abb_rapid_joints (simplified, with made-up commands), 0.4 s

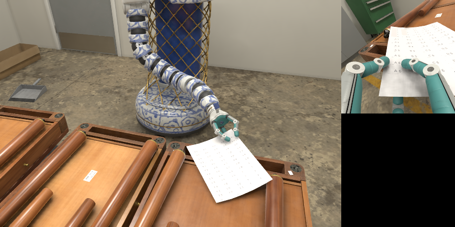R joints -24 10 -25 18 135 10 -41, 731 477 136, 78 59 -22, 28 -63 -72, 23, tips 0 -26 147, 13 8 147, -15 9 147. Torso joints 29. Camera 1622 521 834, -79 -27 -55, -31 95 -2
MoveAbsJ [-24.4,10.0,-24.6,18.3,134.7,10.2,-40.7], v10, fine, tool0;
g_MoveTo 23.4;
Set_thumb [0.0,-26.4,146.8];
Set_index [13.3,7.9,146.8];
Set_middle [-15.0,8.6,146.8];
Set_torso [29.4];

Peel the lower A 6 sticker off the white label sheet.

MoveAbsJ [-24.4,10.0,-24.6,18.3,134.7,10.2,-40.6], v10, fine, tool0;
g_MoveTo 14.2;
Set_thumb [0.0,-26.0,146.8];
Set_index [13.2,7.6,146.6];
Set_middle [-3.0,1.6,140.8];
